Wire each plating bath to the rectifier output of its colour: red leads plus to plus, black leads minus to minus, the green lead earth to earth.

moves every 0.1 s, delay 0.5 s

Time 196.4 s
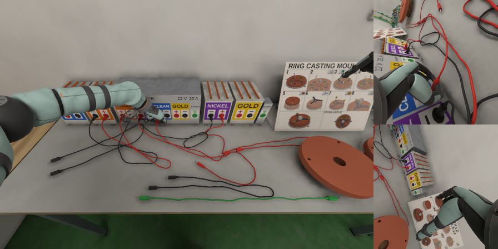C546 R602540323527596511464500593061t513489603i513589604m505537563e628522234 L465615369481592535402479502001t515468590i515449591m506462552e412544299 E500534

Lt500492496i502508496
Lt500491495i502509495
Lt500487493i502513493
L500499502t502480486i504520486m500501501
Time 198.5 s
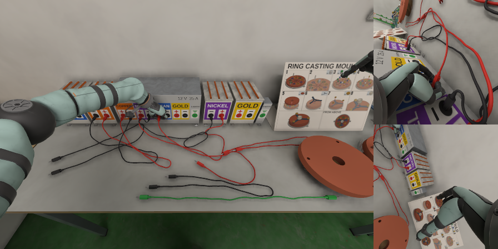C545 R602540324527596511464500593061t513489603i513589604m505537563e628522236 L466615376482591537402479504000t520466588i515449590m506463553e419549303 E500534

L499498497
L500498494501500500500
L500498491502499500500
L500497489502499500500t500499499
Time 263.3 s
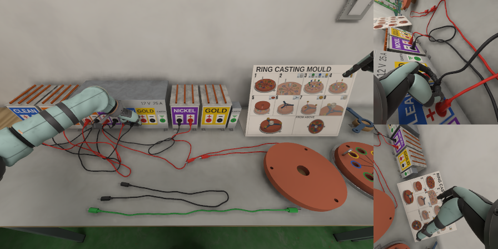C546 R602540323527596511464500593061t513489603i513589604m505537563e628522234 L439613363476591535403479487001t514471591i517452593m506462553e391565284 E500534

L499498505t506472477i508527474
L499498506t506472478
L499498506i507527474m500500499
L499498507t505473479
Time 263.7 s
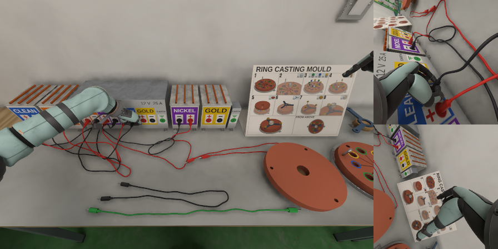C546 R602540323527596511464500593061t513489603i513589604m505537563e628522234 L439613363476591535403479487001t514471590i515452592m506462553e391565284 E500534

L498498509
L498498510
L498499510
L499498508
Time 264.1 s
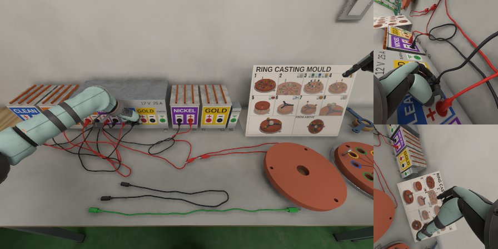C546 R602540323527596511464500593061t513489603i513589604m505537563e628522235 L439614365476591535403479487000t515469589i515452592m506462554e392566286 E500534

hold
hold
L499498502t502479486i505523482
L499498498t500492496i501510495
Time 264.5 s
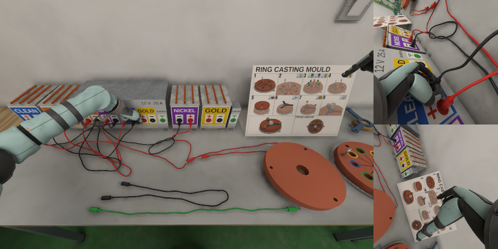C546 R602540323527596511464500593061t513489603i513589604m505537563e628522235 L439614367476591535403479488000t517469589i516451592m505463552e394566287 E500534

Lt500501500i500500501
L499498499499499500500t501501500i501499500
Lt501501500i501498500
Lt500501500i500498499
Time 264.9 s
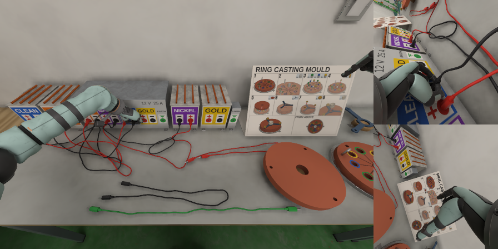C546 R602540323527596511464500593061t513489603i513589604m505537563e628522236 L439614367476590536403479488000t516469589i516451592m505463552e394567287 E500534

Lt500504500i499495499m500500502
Lt499505501
Lt498505501i499497499m500500506
L500497499t499501501i500500499m500502508
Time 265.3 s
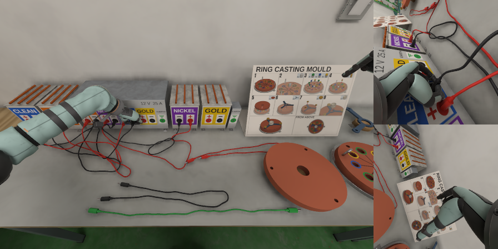C546 R602540323527596511464500593061t513489603i513589604m505537563e628522234 L439614366476591535403479487003t516471589i516450593m506463552e393566286 E500534

L502489495i500501500m500500510
L506480489500499500500t500499500m499499509
L512476481501495500500m500499504
L519476476501489499500m500500499
L525482477501481498500m500500498
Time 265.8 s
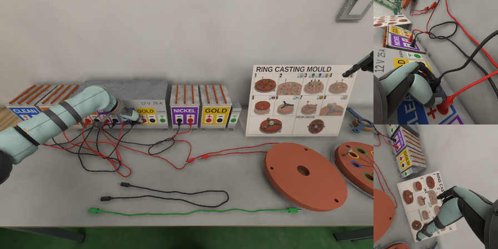C546 R602540323527596511464500593061t513489603i513589604m505537563e628522234 L439614366476591535403479487009t516476590i515445592m505463555e393566286 E500534

L530490480502475498500
L533495482503472498500m500500499
L533496483503472497500
L533497483503472497500
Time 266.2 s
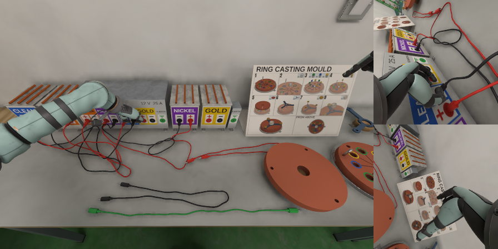C546 R602540323527596510464500593061t513489603i513589604m505537563e628522234 L442607361475590534404479484009t515476590i515445592m505463565e390562284 E500534

L533498482503472498500
L533499482503472499500
L532500482503472499500
L532501482503471499500
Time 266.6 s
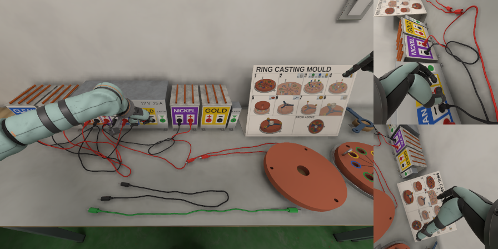C546 R602540323527596511464500593061t513489603i513589604m505537563e628522234 L455602352466590527415483450008t515475590i515446592m505463563e391558286 E500534

L532502483504471500500
L532503483504472501500
L532504482503472500500
L531505483503472501500
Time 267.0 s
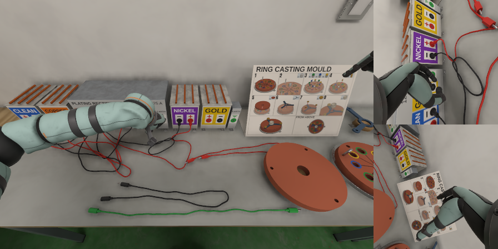C546 R602540323527596511464500593061t513489603i513589604m505537563e628522234 L469602344459590516443488419008t515475590i515446592m505463563e403558294 E500534

L531506483503472501500
L531508483503473501500
L528510484503475501500e558485491
L519513488502482501500e543492490
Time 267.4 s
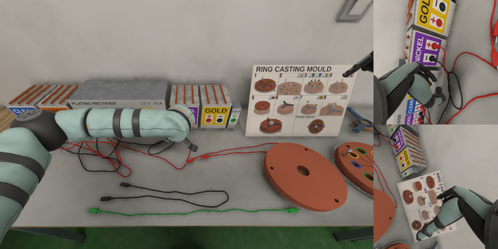C546 R602540323527596510464500593061t513489603i513589604m505537563e628522234 L483603336455589501483493402008t515475590i515446592m505463563e425555303 E500534

L510514493501490500500
L503509497501496499500
hold
L499499499
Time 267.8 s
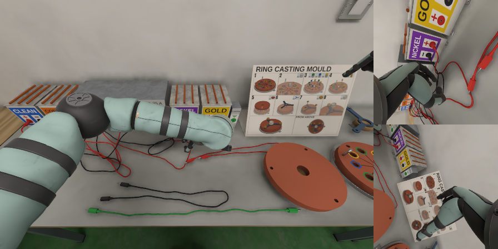C546 R601540323527596510464500593061t513489603i513589604m505537563e628522234 L498607328455588486525497403008t515475590i515446592m505463563e451546304 E500534

hold
hold
hold
L498508497500499500500t499502500i499498499
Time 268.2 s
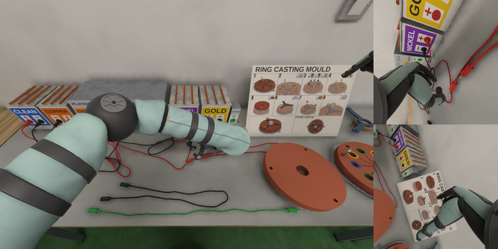C546 R601540323527596511464500593061t513489603i513589604m505537563e627522234 L503613325457588480543500410008t515475590i515446592m505463563e464545301 E500534

L498516495500498500500
L498517496500498500500i500498500
L499514497500498500500
L499512497
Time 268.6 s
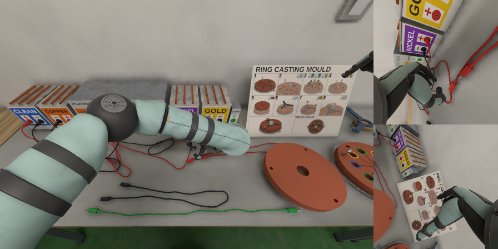C546 R601540323527596511464500593061t513489603i513589604m505537563e628522234 L504613325458588480543500409008t515475590i515446592m505463563e464545301 E500534

L498510498
L499509498
L499508499
L499505499
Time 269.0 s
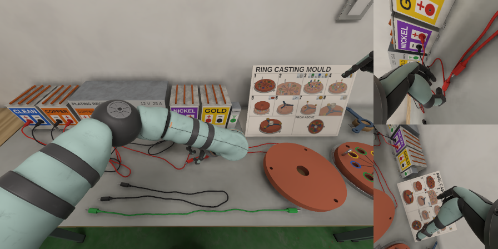C546 R601540323527596511464500593061t513489603i513589604m505537563e628522234 L503620324458588479545500411011t514477590i514444591m505463563e465550300 E500534

hold
hold
Li500500501
Lt501498501i500502501
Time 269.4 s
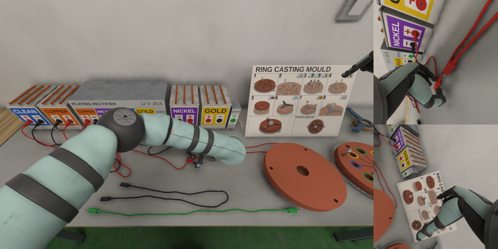C546 R601540323527596511464500593061t513489603i513589604m505537563e628522234 L503625323458588479546500411011t514477590i515444592m505463563e466553300 E500534

Lt501496501i501504501
hold
Li501505500
Lt500498500i500505500
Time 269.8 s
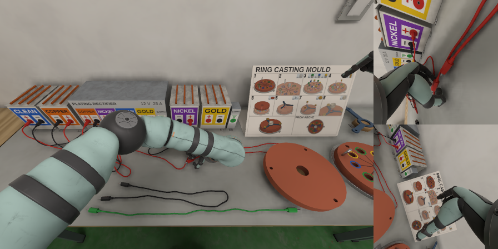C546 R601540323527596511464500593061t513489603i513589604m505537563e628522235 L503626324458588479546500411011t514477590i514444591m505463563e466554300 E500534

hold
Lt500498500i500504501
Lt501500499i500502499
Lt501494497i501507497m500500498
Lt502488493i502513493m500500497
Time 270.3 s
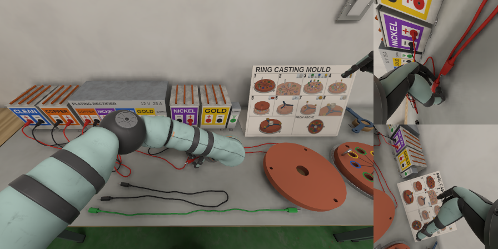C546 R601540323527596511464500593061t513489603i513589604m505537563e628522235 L503626324458588479546500411007t514474591i515446591m505463563e466554300 E500534

Lt502486493i503514493
Lm500500497
hold
Lm500500497
Li503513494
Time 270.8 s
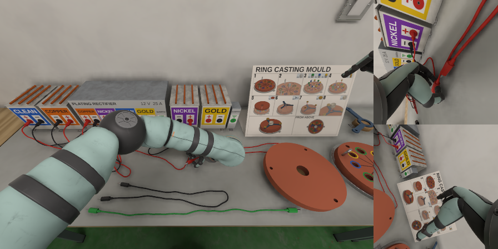C546 R601540323527596511464500593061t513489603i513589604m505537563e628522234 L503626324458588479546500411003t514472589i515450590m505464561e466554300 E500534

hold
Lt502487493m500500497
hold
hold
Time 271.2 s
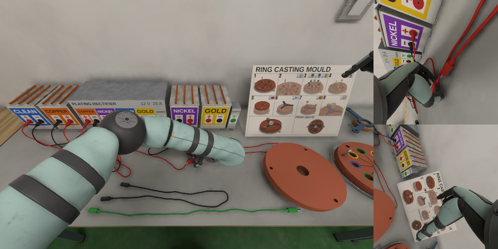C546 R601540323527596511464500593061t513489603i513589604m505537563e628522234 L503626324458588479546500411001t514471589i515451590m505463558e466554300 E500534

hold
L499488498t503480488i504519487m500499499
L497476499499502500500t504476484i506523483
L491471502499509499500t503477485i505522484m500499499e480484507
L483472504498517499500t503481488i505519487m500499498e466489510
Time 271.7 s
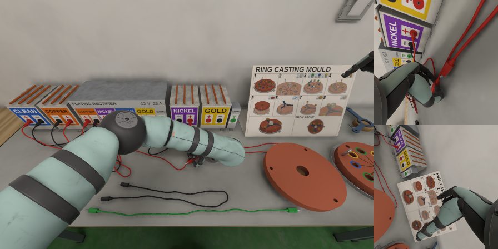C546 R601540323527596511464500593061t513489603i513589604m505537563e628522234 L503626324458588479546500411001t515471589i515451590m505463554e466554300 E500534

L477480506497523499500t502484491i504517489
L474488507497527499500t503481488i505519486
L473492507497529500500t503479486i505521484m500500501
L473494508498529500500t504477483i506523481
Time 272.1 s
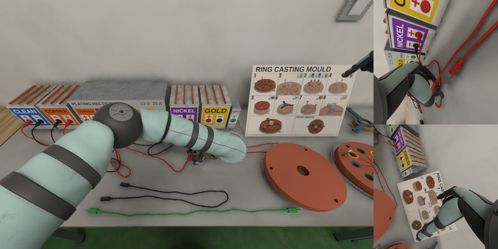C546 R601540323527596511464500593061t513489603i513589604m505537563e627522234 L502618324457588481540499408000t515470589i515451591m505462553e461548301 E500534

L473495508497528500500t504476482i506523480
L473496507497528500500
L473496508497529501500
L472497508497529501500
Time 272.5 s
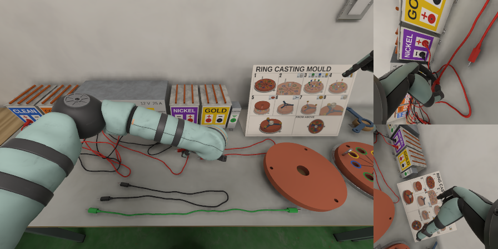C546 R601540323527596511464500593061t513489603i513589604m505537563e628522234 L493612327454589493506495400001t515470590i515451592m505462551e446547304 E500534

L472498508497529501500
L473498508498529502500
L473499507498529502500
L473500507497529502500
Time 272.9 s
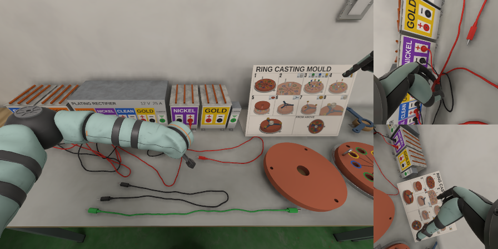C546 R602540323527596511464500593061t513489603i513589604m505537563e628522234 L481610332455589510463491408000t516470589i515451591m505462553e421553302 E500534

L473501508498529502500
L473502508498529502500
L474501508498528502500
L476501508499527502500
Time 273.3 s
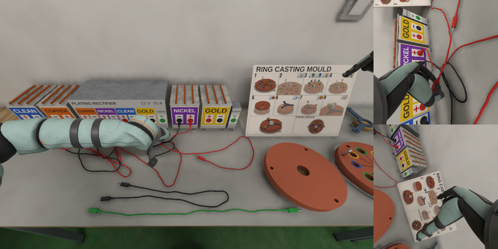C546 R602540323527596511464500593061t513489603i513589604m505537563e628522234 L468610337462588527423486438000t516469589i515451591m505462553e397554291 E500534

L480501506499522502500
L486501504499515502500
L493500501500508501500t502478484i505523482
Lt502481488i505520486m500500499
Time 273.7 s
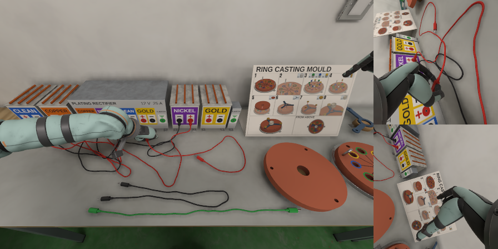C546 R602540323527596511464500593061t513489603i513589604m505537563e628522234 L458611341472588537406482472000t516469589i515451591m505462553e388551284 E500534

Lt501485491i504517489m500500498
Lt500489494i503513492
Lm500500499
Lt500489494m500500501
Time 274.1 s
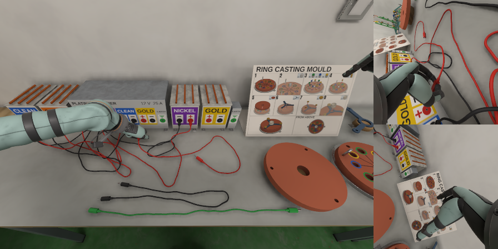C546 R602540323527596511464500593061t513489603i513589604m505537563e628522234 L451612344482588543402480500000t516469589i515451591m505462553e384550280 E500534

Lt500489494i502512493
Lt500491495i502510494
Lt500492496i501509495
hold
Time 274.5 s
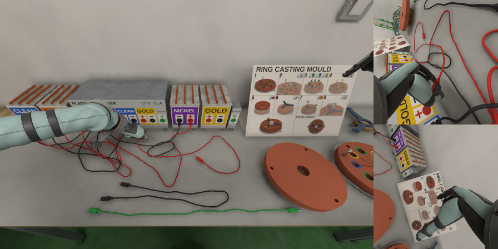C546 R602540323527596511464500593061t513489603i513589604m505537563e628522234 L451612344482588543402480500001t515470590i515451592m505462551e384550280 E500534

Lt501492497i501508496
Lt501493497
Li501507496
hold
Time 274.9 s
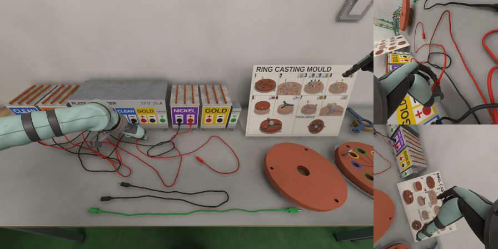C546 R602540323527596511464500593061t513489603i513589604m505537563e628522234 L451612344482588543402480500001t514471590i516451592m505462552e384550280 E500534

hold
L500500509499500500500
L499501519498500500500i501506497
L499501523497500500500t501492496i501507496
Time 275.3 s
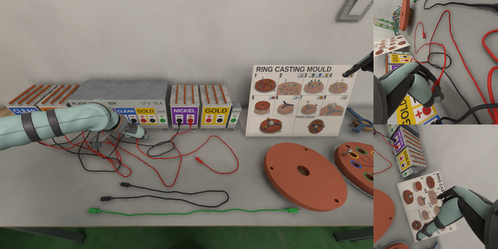C546 R602540323527596511464500593061t513489603i513589604m505537563e628522234 L451612344482588543402480500002t514471590i515452592m505462552e384550280 E500534

L500502523497500500500t502491495i502509495
L500501518498500500500t502489494i502510494
L499500512499500500500t501488494i502511494
L499499509t501489495i502510495
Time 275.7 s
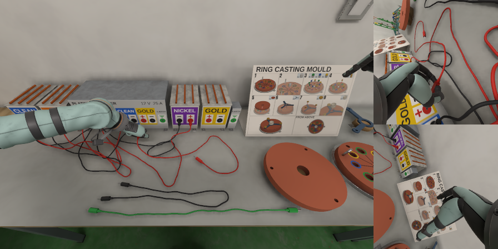C546 R602540323527596511464500593061t513489603i513589604m505537563e628522234 L451612347482589542402479501002t514471590i515452591m505462552e385550281 E500534

L499498508t501493497i501506497
L500498507
L500498507
L499498507
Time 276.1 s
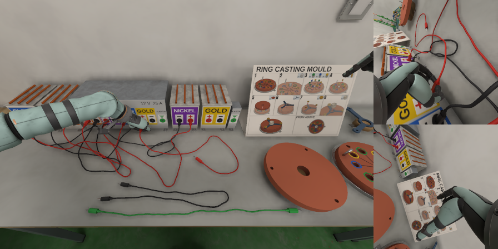C546 R602540323527596510464500593061t513489603i513589604m505537563e628522234 L451613356482591538402480502002t515471590i515452591m505462552e391553286 E500534

L499499506
L500499503
hold
L499498500t500491496i501508496
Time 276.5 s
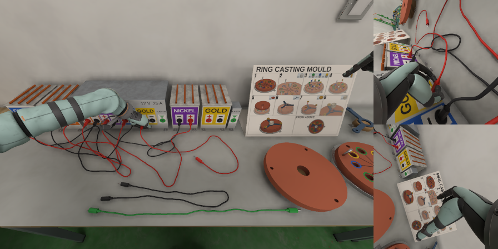C546 R602540323527596511464500593061t513489603i513589604m505537563e628522234 L451614360482591538402480502002t515471590i516451592m505462552e393554288 E500534

Lt500489495i501510495
Lt501485492i502513492m500501501
L499499503t503478485i505520485
L499499505t505473478i507525478
